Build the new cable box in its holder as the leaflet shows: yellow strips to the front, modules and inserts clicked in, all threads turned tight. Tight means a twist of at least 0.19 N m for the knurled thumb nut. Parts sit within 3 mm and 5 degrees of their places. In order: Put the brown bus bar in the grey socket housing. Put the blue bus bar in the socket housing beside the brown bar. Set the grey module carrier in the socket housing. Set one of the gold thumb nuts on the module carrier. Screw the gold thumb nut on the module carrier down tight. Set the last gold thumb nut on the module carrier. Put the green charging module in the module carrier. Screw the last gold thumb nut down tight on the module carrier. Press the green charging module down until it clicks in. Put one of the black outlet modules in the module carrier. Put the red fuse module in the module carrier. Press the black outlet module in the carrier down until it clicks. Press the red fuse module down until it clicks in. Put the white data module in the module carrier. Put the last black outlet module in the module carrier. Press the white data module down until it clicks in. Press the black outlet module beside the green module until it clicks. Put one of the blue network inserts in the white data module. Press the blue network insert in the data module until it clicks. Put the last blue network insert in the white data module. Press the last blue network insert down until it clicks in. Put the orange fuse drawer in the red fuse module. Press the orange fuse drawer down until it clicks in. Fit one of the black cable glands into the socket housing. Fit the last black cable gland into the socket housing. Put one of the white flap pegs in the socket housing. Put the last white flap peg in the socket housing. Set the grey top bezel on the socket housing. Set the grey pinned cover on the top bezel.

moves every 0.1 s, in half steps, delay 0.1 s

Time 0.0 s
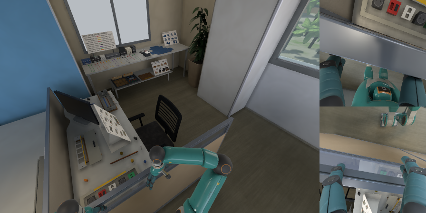C541 R494695328499600499432499427126t500425646i512574647m488574647e567651324 L412710280500600499568501573126t500575645i512426647m488426647e374665218

hold
L507496488
L520490470
L522472467
L513448478
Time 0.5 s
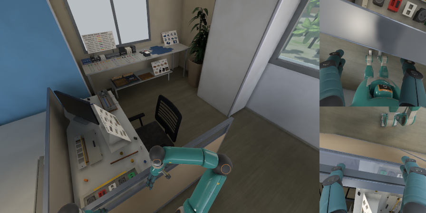C541 R494695328499600499432499427126t500425646i512574647m488574647e567652324 L414708276500600499568501573126t500575645i512426647m488426647e374664216

L506432490
L503428495
L501446498
L500478500
